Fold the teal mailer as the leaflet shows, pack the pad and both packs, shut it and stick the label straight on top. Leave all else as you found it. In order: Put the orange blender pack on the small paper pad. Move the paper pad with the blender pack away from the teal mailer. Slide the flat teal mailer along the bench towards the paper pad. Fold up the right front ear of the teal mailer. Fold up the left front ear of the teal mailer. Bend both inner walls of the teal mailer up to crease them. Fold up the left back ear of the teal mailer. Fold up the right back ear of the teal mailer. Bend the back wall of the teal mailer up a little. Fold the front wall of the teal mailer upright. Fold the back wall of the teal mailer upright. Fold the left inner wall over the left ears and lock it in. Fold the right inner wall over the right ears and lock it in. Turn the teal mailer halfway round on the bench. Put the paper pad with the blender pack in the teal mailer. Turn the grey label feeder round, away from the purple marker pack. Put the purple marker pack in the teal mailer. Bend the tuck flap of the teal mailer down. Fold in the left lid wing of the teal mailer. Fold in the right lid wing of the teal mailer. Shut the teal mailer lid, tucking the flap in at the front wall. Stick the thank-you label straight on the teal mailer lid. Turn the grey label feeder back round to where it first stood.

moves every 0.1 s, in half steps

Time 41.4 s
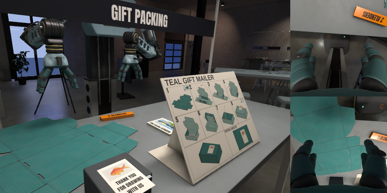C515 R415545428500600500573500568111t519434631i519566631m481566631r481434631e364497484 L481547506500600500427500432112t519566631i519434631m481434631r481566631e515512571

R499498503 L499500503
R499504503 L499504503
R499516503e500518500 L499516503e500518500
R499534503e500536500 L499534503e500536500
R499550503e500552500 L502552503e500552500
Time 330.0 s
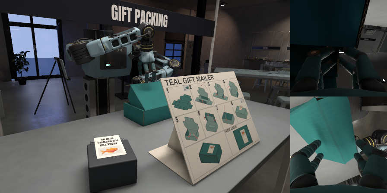C515 R504539481504596527464477590077t519453631i519547631m481547631r481453631e432510460 L529563499570508429570509570000t519505630i519493630m481492629r481504629e551536577

R537538548463440506500e563462547 L505494497505508497500t500501500i500499500m500499500r500501500
R522542533473458503500e541478533 L505494497507510496500t500503500i500497500m500497500r500503500
R508542516e519500514 L503496501506508494500t500499499i500500499m500500499r500500499
R499538503 Lt500501499i500499499m500499499r500501499
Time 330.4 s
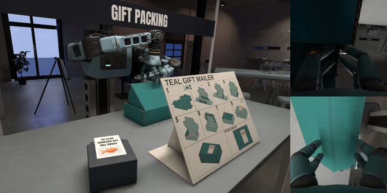C515 R510546489494600507436491576077t519453631i519547631m481547631r481453631e440506466 L530563499567509426574506568001t518508631i519491631m481489629r481507630e552534580

R496532498 L495498503t500510499i500491500m500491500r500509500
R496520498 L488498511t500515500i500487501m500485502r500513501
L481496522t500514500i500490501m500489502
R498504501 L475496531t500505501m500495502r500507501
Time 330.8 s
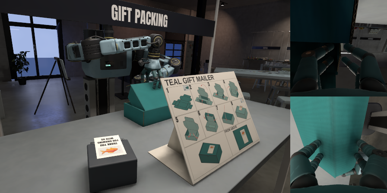C515 R510550489494600507436491576078t519453631i519548631m481548631r481452631e440508466 L528562500566509426574504567024t518521631i519481631m481478630r481517630e552534580

L472496538i500499500m500499501
L475496541504500502500e500516522
Rt500499500 L484494544t500505500i500493500m500493500r500508500e500516532
L503498551496494493500t500506500m500491500e499526544
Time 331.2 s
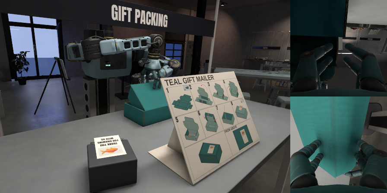C515 R510551489494600507436491576079t519453631i519549631m481548631r481452631e440508466 L525562507566511426574504567028t518522631i519479631m481476631r481521631e552536583

Ri500498500m500498501 L521502556486486483500m500491500e494538552
L545502552492478484500m500494500e491536562
Rt499500500 L563500540504470492500m500501500e493528560
Ri500498500 L572500517522462512500m500504500e492524542
